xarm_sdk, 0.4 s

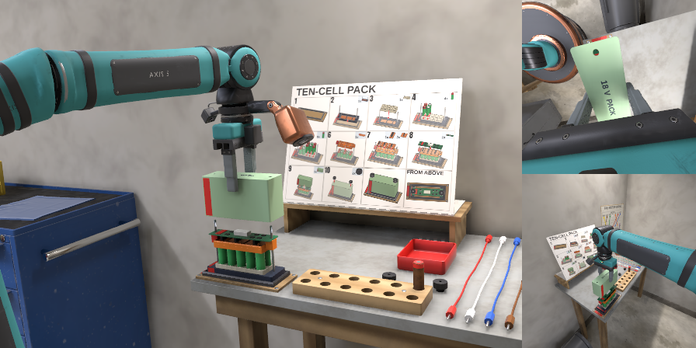R 485 185 200, 0 0 -100, 79 61 0, 57. Base. Camera 140 -806 412, 36 91 -19, 92 -38 -7
arm.set_servo_cartesian([485.5, 185.2, 199.9, 179.9, -0.1, 127.4])
arm.set_gripper_position(439)
base.move(0.0, 0.0, 0.0)

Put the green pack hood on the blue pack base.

arm.set_servo_cartesian([477.3, 178.9, 196.4, 180.2, 0.0, 127.5])
arm.set_gripper_position(385)
base.move(0.2, -0.1, 0.0)
